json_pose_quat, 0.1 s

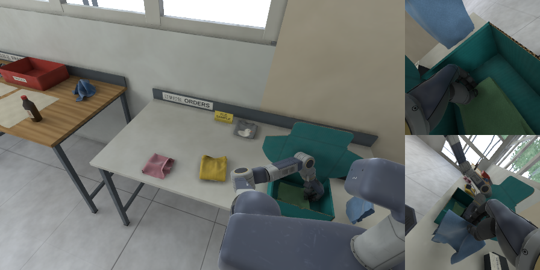R 467 -235 213, 1 31 -95, 3 95 31, 1, tips 16 40 122, 21 55 125, 4 55 124, -13 52 122, -28 54 110. L 501 -66 24, -6 10 -99, -2 99 10, 1, tips 16 -41 123, 21 -58 125, 4 -57 125, -12 -53 122, -27 -55 109. Base. Camera -218 264 923, 71 23 -66, 34 -94 4
{"right": {"position": [0.467, -0.235, 0.213], "rotation": [0.002, 0.015, 0.987, 0.158], "gripper": 0.001, "thumb": [0.016, 0.040, 0.122], "index": [0.021, 0.055, 0.125], "middle": [0.004, 0.055, 0.124], "ring": [-0.013, 0.052, 0.122], "little": [-0.028, 0.054, 0.110]}, "left": {"position": [0.501, -0.066, 0.024], "rotation": [0.030, 0.009, -0.998, -0.052], "gripper": 0.001, "thumb": [0.016, -0.041, 0.123], "index": [0.021, -0.058, 0.125], "middle": [0.004, -0.057, 0.125], "ring": [-0.012, -0.053, 0.122], "little": [-0.027, -0.055, 0.109]}, "base": [0.000, 0.000, 0.000]}

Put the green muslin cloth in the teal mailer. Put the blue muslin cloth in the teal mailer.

{"right": {"gripper": 0.000, "thumb": [0.016, 0.043, 0.121], "index": [0.021, 0.053, 0.124], "middle": [0.004, 0.054, 0.124], "ring": [-0.013, 0.051, 0.122]}, "left": {"position": [0.502, -0.067, 0.024], "rotation": [0.030, 0.009, -0.998, -0.051], "gripper": 0.000, "thumb": [0.016, -0.045, 0.122], "index": [0.021, -0.054, 0.124], "middle": [0.004, -0.055, 0.124], "ring": [-0.012, -0.054, 0.122], "little": [-0.027, -0.056, 0.109]}}
